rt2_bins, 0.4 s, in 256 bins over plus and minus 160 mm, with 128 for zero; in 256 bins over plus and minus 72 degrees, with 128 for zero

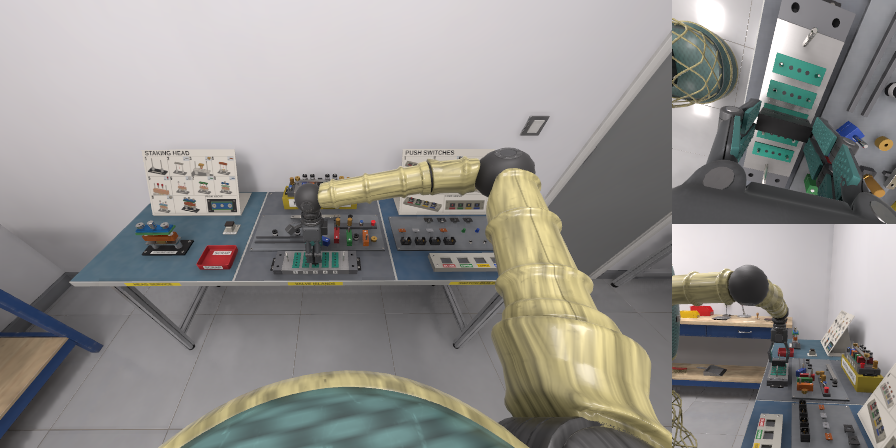R 672 -29 74, 1 0 -100, 99 -17 1, 68. Head -10 42. Camera 133 -14 684, 73 -13 -67, -17 -99 0

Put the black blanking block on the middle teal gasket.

0 129 128 123 128 128 128 114 128 128
